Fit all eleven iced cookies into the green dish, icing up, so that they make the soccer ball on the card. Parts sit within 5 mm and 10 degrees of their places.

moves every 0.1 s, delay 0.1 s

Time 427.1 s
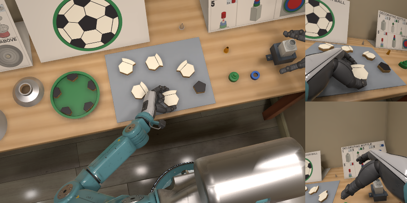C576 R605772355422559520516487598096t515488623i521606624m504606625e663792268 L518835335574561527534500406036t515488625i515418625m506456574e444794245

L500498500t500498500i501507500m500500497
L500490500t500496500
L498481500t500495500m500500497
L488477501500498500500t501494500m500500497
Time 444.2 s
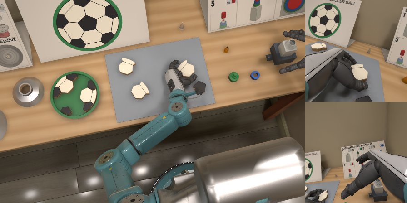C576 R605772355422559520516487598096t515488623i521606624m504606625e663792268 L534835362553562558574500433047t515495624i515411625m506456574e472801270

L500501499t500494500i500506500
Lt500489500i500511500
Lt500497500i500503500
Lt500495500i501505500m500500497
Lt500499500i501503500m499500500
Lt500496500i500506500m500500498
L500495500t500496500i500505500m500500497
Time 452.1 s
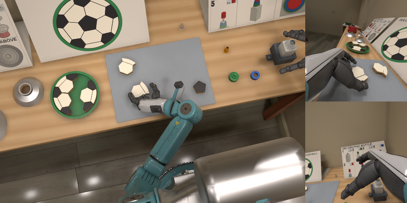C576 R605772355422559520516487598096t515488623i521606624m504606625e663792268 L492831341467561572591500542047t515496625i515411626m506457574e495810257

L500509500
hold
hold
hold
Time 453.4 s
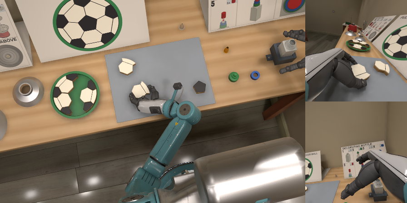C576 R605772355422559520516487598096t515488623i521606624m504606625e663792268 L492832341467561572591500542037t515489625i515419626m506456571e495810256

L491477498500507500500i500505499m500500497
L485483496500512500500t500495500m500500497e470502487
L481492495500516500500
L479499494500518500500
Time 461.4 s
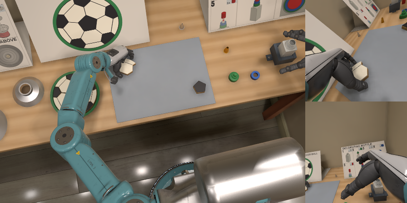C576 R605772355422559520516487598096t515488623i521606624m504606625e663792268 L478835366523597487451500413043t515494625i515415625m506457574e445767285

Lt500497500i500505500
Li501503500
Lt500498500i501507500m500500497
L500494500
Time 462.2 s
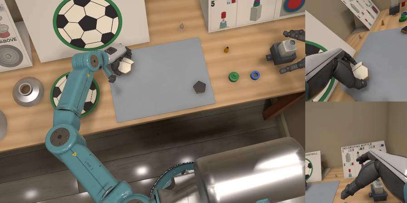C576 R605772355422559520516487598096t515488623i521606624m504606625e663792268 L476828366522597488451500413037t515490625i515420625m506456570e443765284

L458492485500502500500
L452499482m500499498
L451500482499502500500
L451502481499502500500
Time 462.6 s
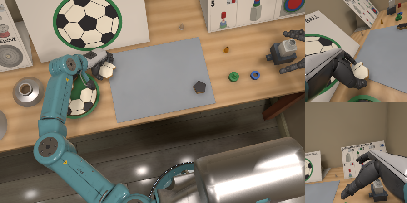C576 R605772355422559520516487598096t515488623i521606624m504606625e663792268 L458825359522597487449500414037t515490625i515420625m506456567e436762278

L450505482500503500500
L457507484
L471508489
L484507494
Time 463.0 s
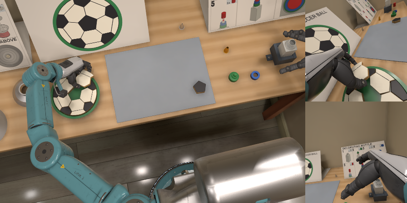C576 R605772355422559520516487598096t515488623i521606624m504606625e663792268 L439827352522597487447500415037t515490625i515420625m506455567e434762275

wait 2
L500500500
hold
L500500500500501500500
L501501500499501499500
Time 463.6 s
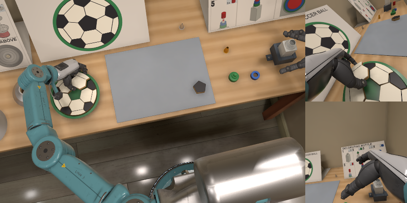C576 R605772355422559520516487598096t515488623i521606624m504606625e663792268 L437828351522597486447500415037t515490625i515420625m506455567e435763276

L501503501499501499500
L500504501500501499500
L500505501
L500506500
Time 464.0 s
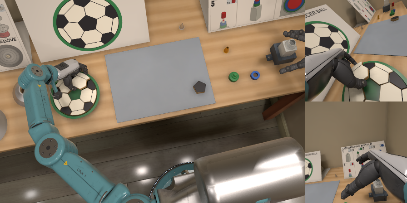C576 R605772355422559520516487598096t515488623i521606624m504606625e663792268 L437829351523596485445500416037t515490625i515420625m506455567e437763278

L500506500
L500505500
L500504500
L500503500
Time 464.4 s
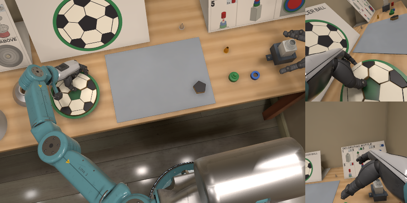C576 R605772355422559520516487598096t515488623i521606624m504606625e663792268 L437832351523596485445500416037t515490625i515420625m506455567e439765280

hold
hold
L500500500t501496500i500504500
L500499500t500499500i500501500
Lt500501500i500499500
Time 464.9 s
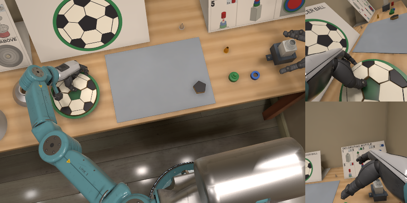C576 R605772355422559520516487598096t515488623i521606624m504606625e663792268 L437832351523596485445500416037t516490625i515420626m506455567e439765280

L500497500i500499500
L500489500t500502500i500498500
L502482500t500503500i500497500
L513485499498501498500t500503500i500497500
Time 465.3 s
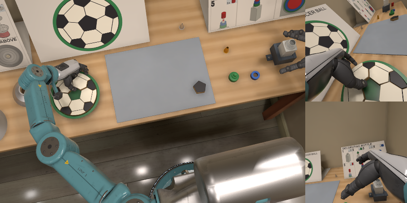C576 R605772355422559520516487598096t515488623i521606624m504606625e663792268 L437829352523596485445500416040t515491625i515418625m506455567e437764279

L527492499497502495500t500501500i500496500m500501504
L542497499496502493500m500501505
L551500499494502492500m500500505
L555501499494503491500m500500504
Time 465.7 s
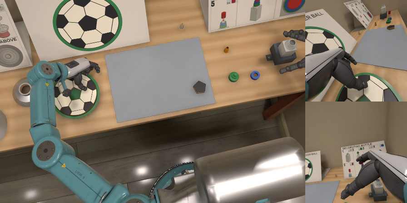C576 R605772355422559520516487598096t515488623i521606624m504606625e663792268 L450826351529594480443500418043t516493625i515414626m506456571e435763276

L556500499494503491500
L555500499494503491500m500500502
L555501499494503491500
L555501498494503491500
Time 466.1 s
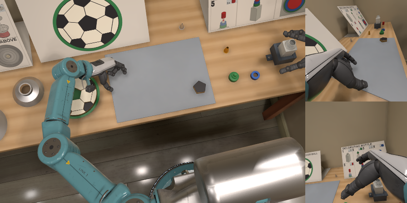C576 R605772355422559520516487598096t515488623i521606624m504606625e663792268 L477826350541586469439500421043t516493625i515414625m506456574e439767279

L556501498494503492500
L556501499494503492500
L556501499493503492500
L555501499493503492500
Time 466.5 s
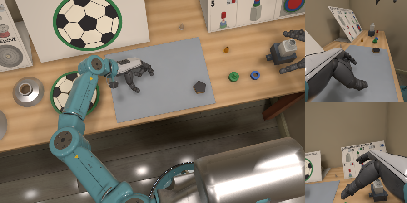C576 R605772355422559520516487598096t515488623i521606624m504606625e663792268 L498826349547579460436500423043t516493625i515414625m506456574e444770283

L555501499493503492500
L555501499493503492500
L556502499494503492500
L556504499494503492500
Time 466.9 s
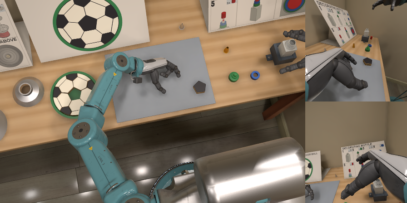C576 R605772355422559520516487598096t515488623i521606624m504606625e663792268 L522826348554568450432499426043t516493625i515414625m506456574e456774289

L553506499494503493500
L541506499495502495500
L526506499497501496500
L512504500
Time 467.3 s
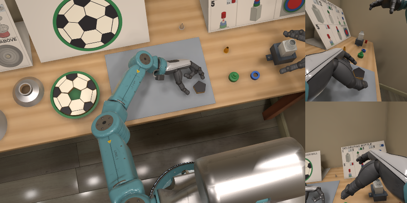C576 R605772355422559520516487598096t515488623i521606624m504606625e663792268 L542828347557558443430500429043t516493625i515414625m506456574e472778295

hold
hold
hold
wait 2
L503506500499500500500t499497500i500504500
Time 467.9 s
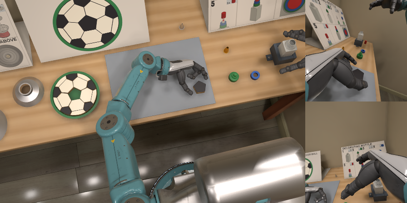C576 R605772355422559520516487598096t515488623i521606624m504606625e663792268 L544829347558557443429500429043t516493625i515414625m506456574e475779296

L506511500
L505514500t500497500
L502514500t500497500
L500510500t501500500i500502500
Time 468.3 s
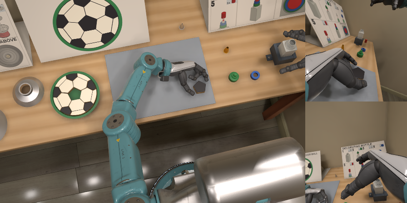C576 R605772355422559520516487598096t515488623i521606624m504606625e663792268 L545833347558557442430500429039t515490625i515417625m506456574e480780296

Lt500497500i500506500m500500498
Lt500501500i500501500m500501500
Lt500496500i500503500m500500499
Lt500500499i500497500m500500501
Lt500496500i500505500
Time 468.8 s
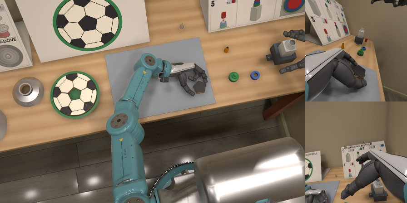C576 R605772355422559520516487598096t515488623i521606624m504606625e663792268 L545835347558557442429500429034t515488625i515421626m506457573e483780297

Lt500492500i500505500
Lt500489500
Lt500496500i500506500
L500500501t500501500i500501500
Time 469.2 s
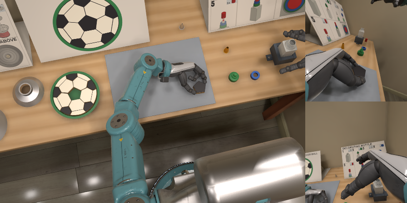C576 R605772355422559520516487598096t515488623i521606624m504606625e663792268 L545835347558557442429500429025t515480625i515425626m506456574e483780296

Lt500498499i500506499m500500499
Lt501495499i501505499m500500497
Lt501493499i501506499
L500494500t500494499m500500497
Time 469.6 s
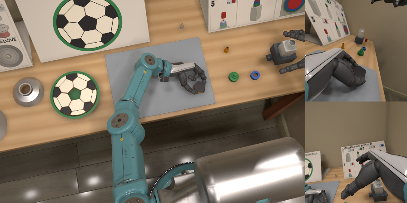C576 R605772355422559520516487598096t515488623i521606624m504606625e663792268 L545835347558557442429500429025t515481624i515427625m506456571e483780297

L500485500m500500497
L492479499500498500500m500500497
L479478498500494500500m500500497
L464483496500489500500
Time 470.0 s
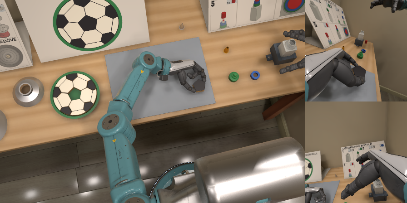C576 R605772355422559520516487598096t515488623i521606624m504606625e663792268 L543829347559557443431500428024t515481624i515427625m506456568e476779296

L452491494500485500500
L446498493500483499500
L445500494500482499500
L445500493499482499500
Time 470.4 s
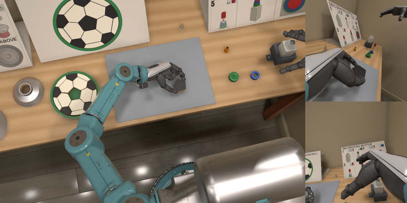C576 R605772355422559520516487598096t515488623i521606624m504606625e663792268 L523825345570558458449500414024t515481624i515427625m506456567e453779284

L445500494500482499500
L445500494500483500500
L445500494500483500500
L445500493500483500500
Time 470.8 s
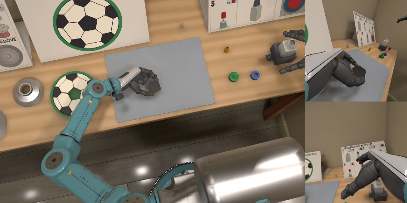C576 R605772355422559520516487598096t515488623i521606624m504606625e663792268 L497825344579557480476500403024t515481624i515427625m506456567e435776265

L445501493500482500500
L446500494500482499500
L446500494500483499500
L446500494499483500500
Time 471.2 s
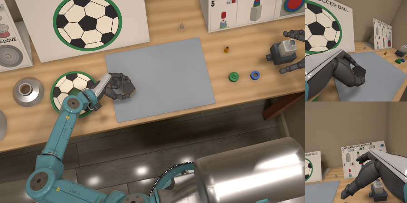C576 R605772355422559520516487598096t515488623i521606624m504606625e663792268 L477825342582557499499500400024t515481624i515427625m506456567e429773254

L446501493499482500500
L446501493500482500500
L446500494500482500500t501495499i500505499m500500499
L447501494500483500500
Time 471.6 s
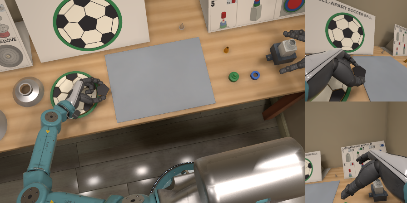C576 R605772355422559520516487598096t515488623i521606624m504606625e663792268 L454825340580557520524500403024t515481624i515427625m506456567e425769244

L447505494500483500500e500502484
L455508495500485500500
L469509496500489500500
L483507498500494500500
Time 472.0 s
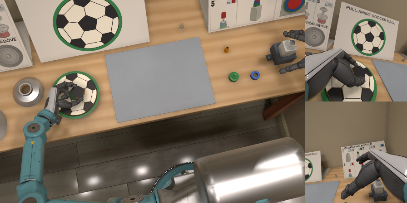C576 R605772355422559520516487598096t515488623i521606624m504606625e663792268 L433827339573557537546499411025t515481624i515427625m506456566e424769237

L493504499500497500500
hold
hold
hold
L500502501500500501500
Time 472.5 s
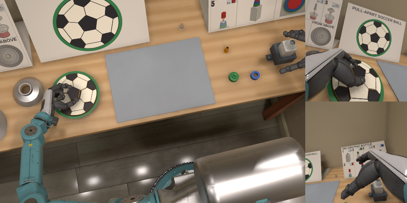C576 R605772355422559520516487598096t515488623i521606624m504606625e663792268 L430829338572557540549499413025t515481624i515427625m506456566e425770237

L500503501
L501504501500500501500
L501504500
L500504500
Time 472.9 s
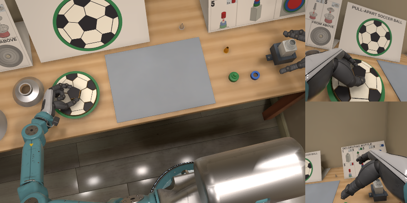C576 R605772355422559520516487598096t515488623i521606624m504606625e663792268 L431830339571558540549500413025t515481624i515427625m506456566e425771237

L500504500
hold
hold
Lt500496500i500504500
Lt500499500i500501500
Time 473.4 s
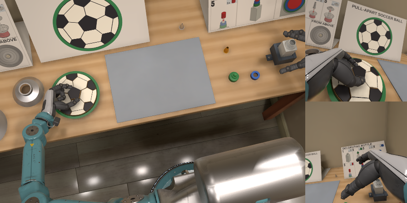C576 R605772355422559520516487598096t515488623i521606624m504606625e663792268 L431831339571558540549500413024t516481624i515427625m506456566e426772238

Lt500501500i500499500
Lt500501500
Lt500502500i500498500
Lt500503500i500497500
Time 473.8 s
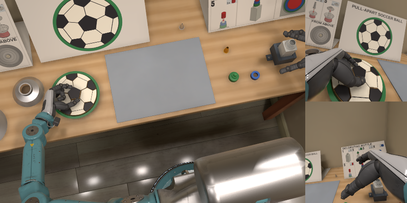C576 R605772355422559520516487598096t515488623i521606624m504606625e663792268 L431831339571558540549500413026t516482624i515426625m506456566e426772238

Lt500503500i500496500
Lt500503500
Lt500503500i500497500
hold
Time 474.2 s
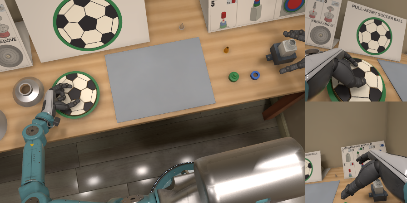C576 R605772355422559520516487598096t515488623i521606624m504606625e663792268 L431831339571558540549500413031t516486624i515422625m506456566e426772238

Lt499501500i499498500
Lt499499500
Li499499500
Lt500499500
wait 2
L500491500t500505500i500493500m500500503
L500483498t500511500i500485499m500500505
L503486489t500516500i501483500m500500506
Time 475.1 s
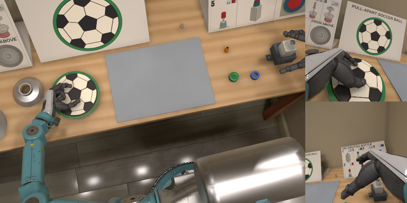C576 R605772355422559520516487598096t515488623i521606624m504606625e663792268 L430829339571558540549500413036t515488624i515418625m506456568e424769236

L507496479t500518500i501484500m500500505
L509492472t500517499i501488500
L510483470i500492498m500500502
L510479471
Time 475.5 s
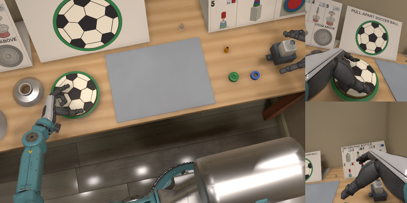C576 R605772355422559520516487598096t515488623i521606624m504606625e663792268 L433826331571558541550500413065t515507624i515398625m506457573e423764229

L509484478
L506489484
L504491487
L505491487
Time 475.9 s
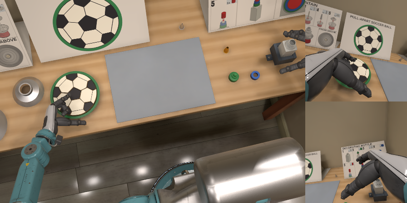C576 R605772355422559520516487598096t515488623i521606624m504606625e663792268 L436818321571558540550500413070t515512623i515399625m506457574e420752220

L506491487
L506491488
L505490487
L506486481
